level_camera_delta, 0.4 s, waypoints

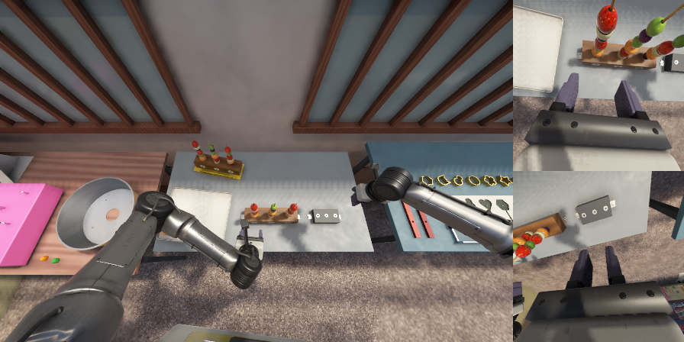R 380 623 177, 0 100 0, 99 0 -10, 24. L -20 711 67, 6 78 62, 100 0 -9, 60. Base. Head 6 64. Camera 941, 0 90 43, 100 0 0

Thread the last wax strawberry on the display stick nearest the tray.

done
